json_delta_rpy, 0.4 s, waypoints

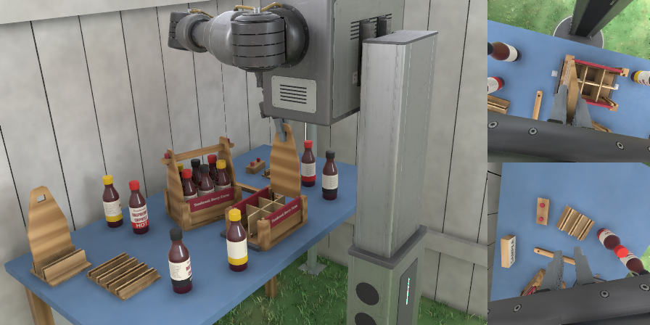R 500 -343 281, 0 0 -100, -84 -55 0, 18. L 269 -95 273, -26 2 -97, 1 100 1, 8. Base. Camera -541 1003 741, 62 -69 -37, -76 -65 -5

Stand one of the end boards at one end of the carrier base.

{"right": {"position": {"x": 0.5, "y": 3.4, "z": 0.3}, "rotation": {"roll": -0.2, "pitch": 0.0, "yaw": 0.0}}, "left": {"position": {"x": 0.0, "y": 0.0, "z": -50.0}, "rotation": {"roll": -1.1, "pitch": -0.2, "yaw": 0.0}, "grip": 0.00}, "base": {"forward": 0.0, "left": 0.0, "turn_left": -0.1}}
